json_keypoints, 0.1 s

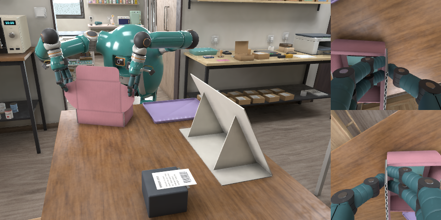R 615 -153 173, 8 24 -97, -100 3 -7, 0, tips 0 -6 145, 12 7 146, -12 7 146. L 620 150 172, 7 -23 -97, 100 2 6, 0, tips 0 7 144, 12 -6 146, -12 -6 146. Base. Camera 1697 445 545, -92 -12 -38, -13 99 2
{"right": {"points": [605.3, -181.7, 289.4, 624.5, -153.3, 173.9, 604.6, -152.7, 172.5], "thumb": [0.0, -6.3, 144.8], "index": [11.5, 7.4, 146.3], "middle": [-11.5, 7.0, 146.1]}, "left": {"points": [612.0, 177.2, 288.2, 629.8, 150.3, 172.2, 609.8, 150.0, 171.0], "thumb": [0.0, 7.1, 144.4], "index": [11.5, -6.3, 146.2], "middle": [-11.5, -6.4, 146.3]}, "base": [0.0, 0.0, 0.000]}

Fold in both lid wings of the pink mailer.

{"right": {"points": [597.5, -179.2, 290.2, 618.2, -152.5, 174.7, 598.6, -148.5, 173.8], "thumb": [0.0, 25.2, 122.9], "index": [11.5, -17.8, 132.0], "middle": [-11.5, -16.9, 132.9]}, "left": {"points": [603.7, 175.7, 289.1, 623.1, 150.5, 173.0, 603.4, 146.7, 172.2], "thumb": [0.0, -22.1, 124.3], "index": [11.5, 18.6, 131.5], "middle": [-11.5, 19.3, 131.2]}, "base": [0.1, 0.1, 0.000]}
